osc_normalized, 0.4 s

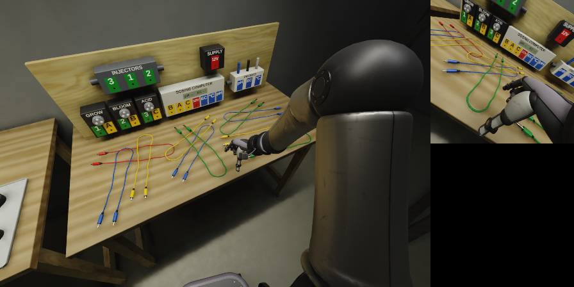R 492 -157 91, -7 34 -94, 98 20 0, 58, tips 13 -10 104, 13 86 105, 5 36 63, -8 33 55. Base. Head -12 48. Camera 127 -18 601, 66 -14 -74, -21 -98 0

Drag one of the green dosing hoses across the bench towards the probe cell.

[-0.052, 0.166, -0.280, -0.013, -0.011, 0.001, 0.20, 0.000, 0.051, -0.040, 0.006, -0.107, -0.080, 0.000, 0.000, 0.000, 0.000, 0.000, 0.000, 0.000, 0.000, 0.000, 0.000, 0.000]
